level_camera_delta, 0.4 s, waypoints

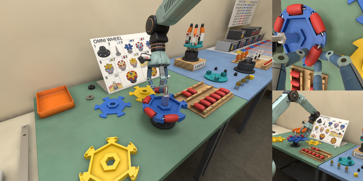R 91 275 476, 3 90 -43, -9 43 90, 21, tips 0 -30 148, 11 7 147, -11 7 147. Base. Camera 376, -1 51 86, 100 2 0

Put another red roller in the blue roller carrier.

R502506500501501496485t500507498i498496498m502497499
